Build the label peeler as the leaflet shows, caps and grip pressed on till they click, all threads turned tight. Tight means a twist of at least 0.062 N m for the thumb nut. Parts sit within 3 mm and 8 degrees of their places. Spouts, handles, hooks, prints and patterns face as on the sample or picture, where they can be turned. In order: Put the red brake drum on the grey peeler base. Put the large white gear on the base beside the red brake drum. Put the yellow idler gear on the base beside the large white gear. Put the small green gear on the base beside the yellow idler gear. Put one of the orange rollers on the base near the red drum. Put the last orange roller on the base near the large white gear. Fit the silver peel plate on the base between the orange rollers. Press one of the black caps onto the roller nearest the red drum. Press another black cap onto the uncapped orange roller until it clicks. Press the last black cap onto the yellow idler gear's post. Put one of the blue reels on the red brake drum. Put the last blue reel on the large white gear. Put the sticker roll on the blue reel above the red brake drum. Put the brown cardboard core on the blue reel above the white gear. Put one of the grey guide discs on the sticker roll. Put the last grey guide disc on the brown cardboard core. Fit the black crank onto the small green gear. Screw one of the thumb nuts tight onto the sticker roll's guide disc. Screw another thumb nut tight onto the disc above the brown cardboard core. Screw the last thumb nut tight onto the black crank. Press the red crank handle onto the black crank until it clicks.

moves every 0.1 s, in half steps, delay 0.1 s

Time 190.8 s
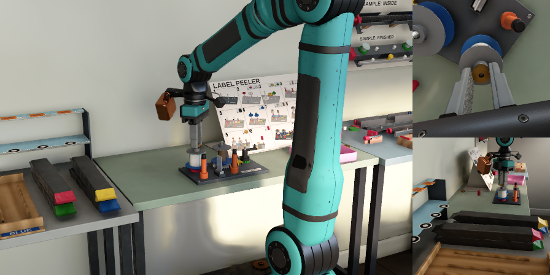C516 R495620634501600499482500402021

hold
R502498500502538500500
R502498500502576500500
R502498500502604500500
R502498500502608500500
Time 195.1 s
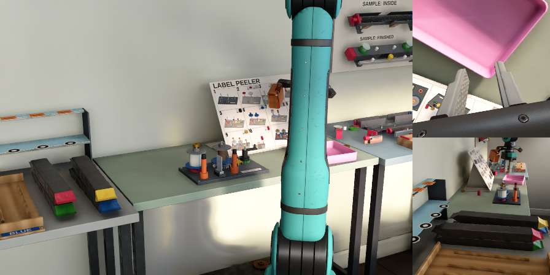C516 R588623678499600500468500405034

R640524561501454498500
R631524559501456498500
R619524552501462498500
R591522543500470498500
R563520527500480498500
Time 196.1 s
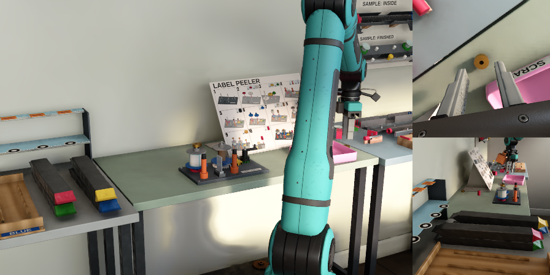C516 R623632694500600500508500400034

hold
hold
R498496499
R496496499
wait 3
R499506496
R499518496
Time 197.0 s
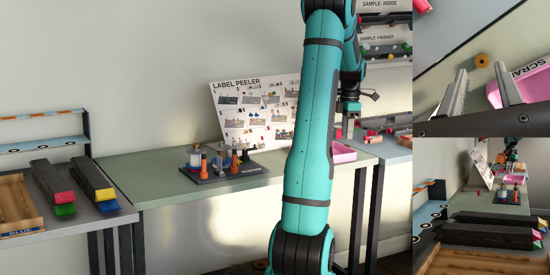C516 R623632694500600500508500400034

R499534496
R500542498
R500538498
R500528498
R500514498
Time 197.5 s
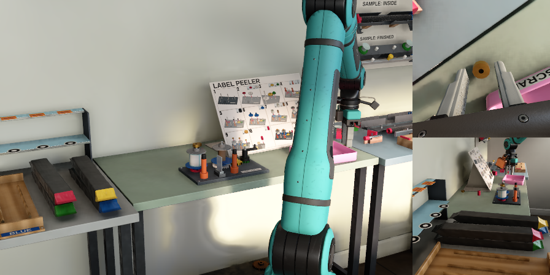C516 R623640693500600500508500400034

hold
hold
hold
R500498498502500500481
hold
hold
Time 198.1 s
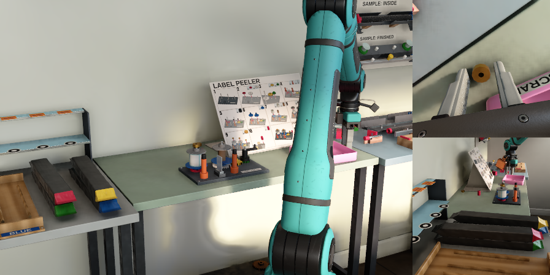C516 R623641693500600500508500400022

hold
R498498499500500500492
hold
R498490499
R498476499
R488454493500496500500
R467430484500486500500
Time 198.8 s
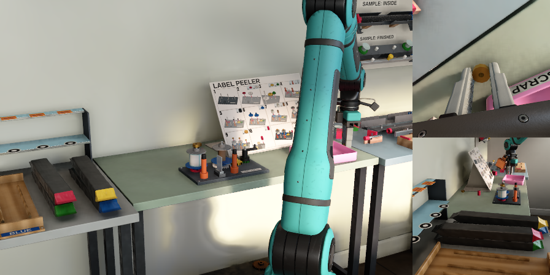C516 R623638693500600500508500400021

R436424469500472500500
R404432457500458500500
R381452446500450500500
R369466441500444500500
R364476438498442500500
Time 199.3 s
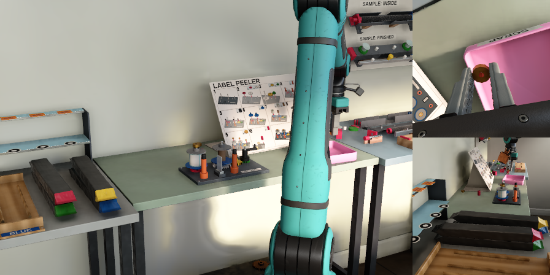C516 R603625684501600501538500407021

R364480438498440500500
R365482440499442502500
R365482440500442502500
R364482438500442502500
R364482438500440500500
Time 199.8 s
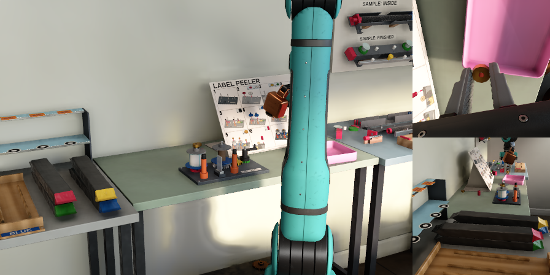C516 R573621671501600501574500433021

R364480438498440500500
R364480438498440500500
R362482438499442502500
R365482440500442502500
R365482440499440502500
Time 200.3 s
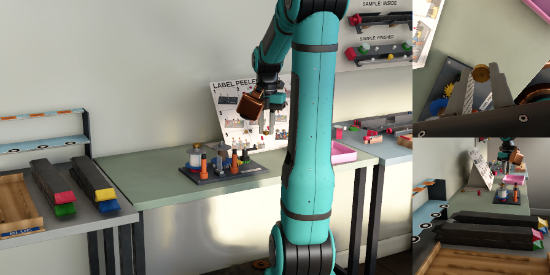C516 R544618658501600501596499472021

R365482440499440502500
R373486442499444502500
R386490449500450502500
R413496460500462502500
R442504474500474500500
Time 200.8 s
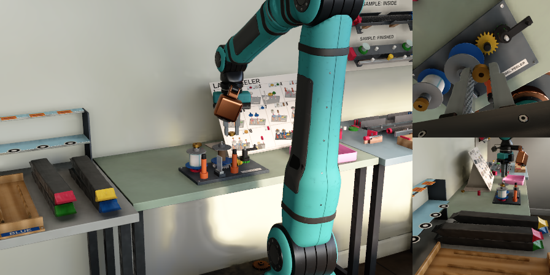C516 R519615646501600501600499509021

R467508486498486500500
hold
hold
hold
hold
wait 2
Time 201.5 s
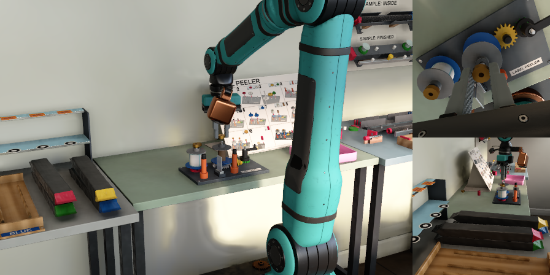C516 R514616644500600500598500518021

R502498500
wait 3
R502502500
R502508500
R502512500
R501512498
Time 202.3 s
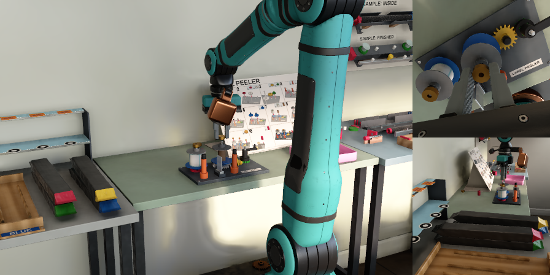C516 R514617644500600500598500518021

R501510498
R501510498
hold
R500502500
hold
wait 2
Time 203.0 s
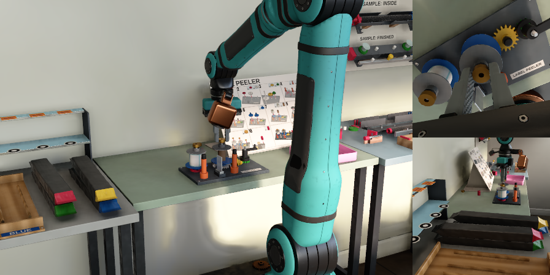C516 R514619644500600500598500518021

R500502498502508500500
R500502498502546501500
R500502498502590501500
R500502498500624502500
R500502498500634502500
R500502498500638502500
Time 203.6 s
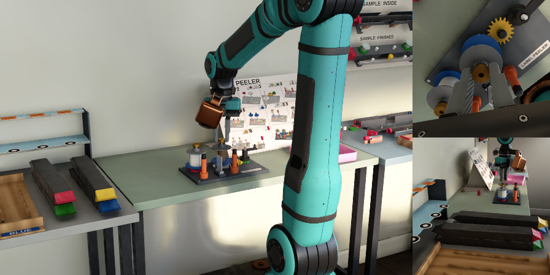C516 R514620644501600500594500465021

R500502498500636502500
R500502498500638502500
R500502498502636501500
R500502498502638501500
R500502498502638501500
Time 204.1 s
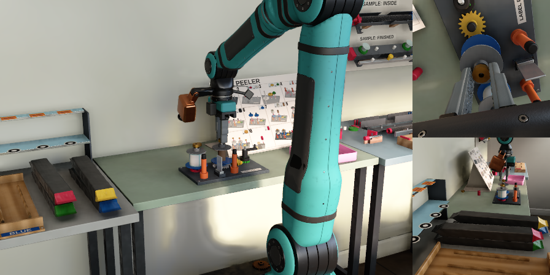C516 R514620644501600500517500402021

R500502498502638501500
R500502498500636502500
R500502498500636500500
R500502498500638500500
R500500498502638500500
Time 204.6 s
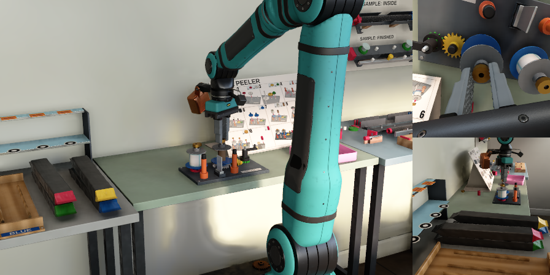C516 R514620644500600500424500435021

R500500498502638500500
R500500498502636500500
R500500498500638500500
R500500498500638500500
R500500498500638500500
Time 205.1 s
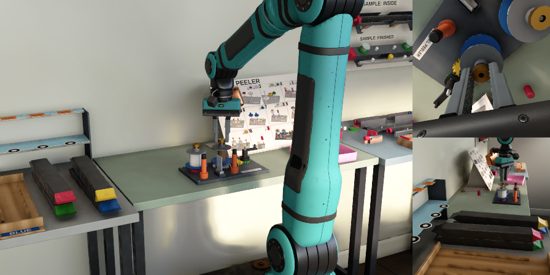C516 R514620644500600500403500523021

R500500500500636500500
R500500500500636500500
R500500500500638500500
R500500500500638500500
R500500500500638502500
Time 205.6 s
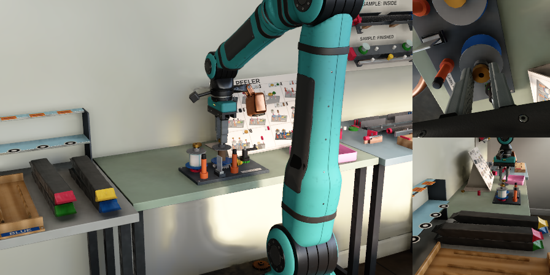C516 R514620644500600500471500596021

R500500500500636502500
R500500500502636500500
R500500498500630500500
R500500498500592500500
hold
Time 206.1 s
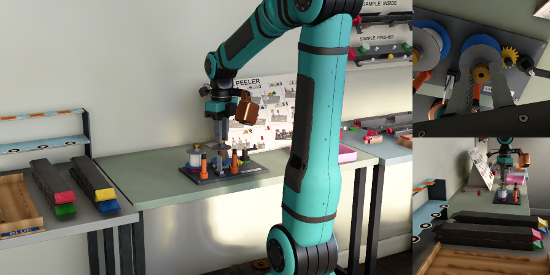C516 R514620644500600500573500568021

hold
hold
hold
R500498498
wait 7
R500498498500500500510
R500498498500500500508
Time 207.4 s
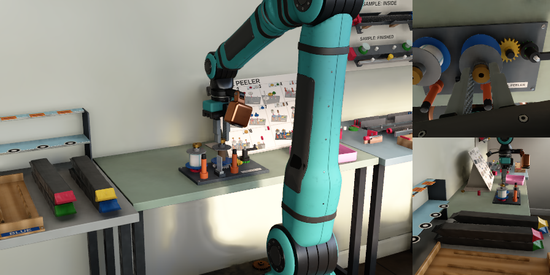C516 R514620644500600500580500559021

hold
hold
R502498500500490500500
R502498500500452502500
R502500500500410500500
